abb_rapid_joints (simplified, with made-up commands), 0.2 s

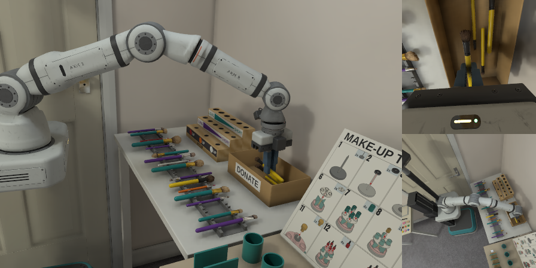R joints 19 62 54 1 61 63, 752 -238 75, 5 0 -100, 99 13 5, 9. Torso joints 467. Camera 259 -1057 522, 29 89 -35, 95 -30 4
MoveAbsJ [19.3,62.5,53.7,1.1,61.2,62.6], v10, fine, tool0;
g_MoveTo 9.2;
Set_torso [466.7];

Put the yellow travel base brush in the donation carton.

MoveAbsJ [19.2,65.0,53.7,1.1,58.6,62.6], v200, fine, tool0;
g_MoveTo 0.0;
